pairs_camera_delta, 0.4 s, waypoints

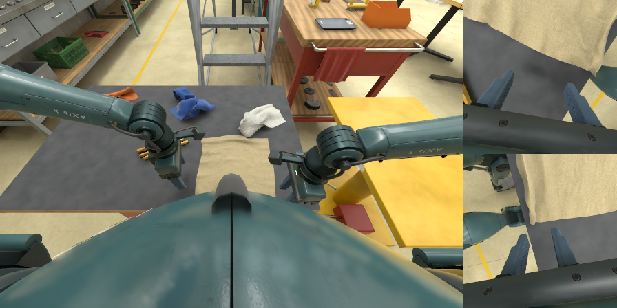R 147 108 467, -19 58 80, 1 -81 59, 34. L -147 55 506, 7 57 82, 17 80 -57, 75. Base. Head 0 54. Camera 1299, 0 -58 -81

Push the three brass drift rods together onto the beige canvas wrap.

R: position x=+53 y=-4 z=-5 rotation rx=+0.3 ry=-7.6 rz=+5.4 | L: position x=-94 y=-103 z=+73 rotation rx=-1.2 ry=-14.7 rz=-14.0 | base forward=+0 left=+0 turn_left=+0.0
